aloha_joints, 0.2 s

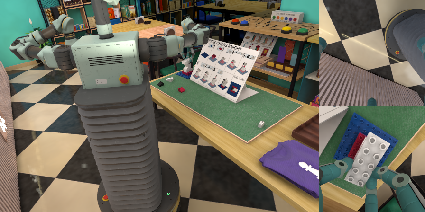R joints 82 47 -79 63 -131 116 118, 576 -403 121, -6 7 -100, 77 63 0, 17, tips 0 -39 146, 4 2 147, -6 2 146. L joints 90 64 -65 132 -126 138 -72, 343 294 252, 0 0 -100, 0 -100 0, 142, tips 0 82 147, 71 -41 147, -71 -41 147. Torso joints 317. Base. Camera -985 -262 702, 85 5 -52, 0 -100 -10
[1.576, 1.114, -1.143, 2.302, -2.191, 2.412, -1.254, 1.00, 0.000, 0.082, 0.147, 0.071, -0.041, 0.147, -0.071, -0.041, 0.147, 1.438, 0.818, -1.378, 1.096, -2.287, 2.021, 2.053, 0.12, 0.000, -0.039, 0.146, 0.004, 0.002, 0.147, -0.006, 0.002, 0.146, 0.317, 0.000, 0.000, 0.000]

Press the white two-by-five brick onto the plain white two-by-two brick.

[1.576, 1.114, -1.143, 2.302, -2.191, 2.412, -1.254, 1.00, 0.000, 0.082, 0.147, 0.071, -0.041, 0.147, -0.071, -0.041, 0.147, 1.437, 0.817, -1.379, 1.087, -2.284, 2.022, 2.047, 0.23, 0.000, -0.012, 0.137, -0.028, -0.015, 0.117, 0.025, -0.015, 0.118, 0.317, 0.000, 0.000, 0.000]
